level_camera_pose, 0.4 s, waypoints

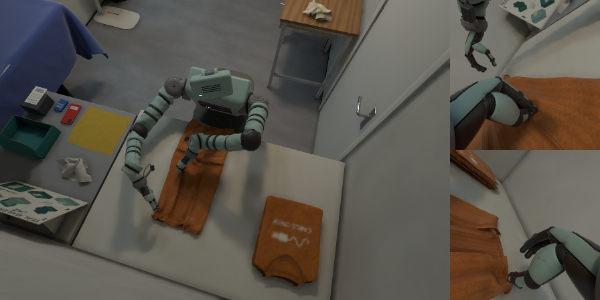R -315 1212 284, 15 96 -26, 46 -30 -83, 37, tips 13 15 104, 18 64 105, 3 64 105. L -215 1293 480, -13 98 -15, 63 20 75, 0, tips 12 -40 102, 21 -37 104, 3 -40 105. Base. Camera 1315, 1 91 42, 100 -1 0
R421803321515596474546470417037t500500500i500500500m500500500 L446823370487598485563520575000t500500500i500500500m500500500 B500500500

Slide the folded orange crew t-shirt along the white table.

R421803321515596474546470417036i500501500 L450823369487598485563520575000t503482491i495512494m501508495
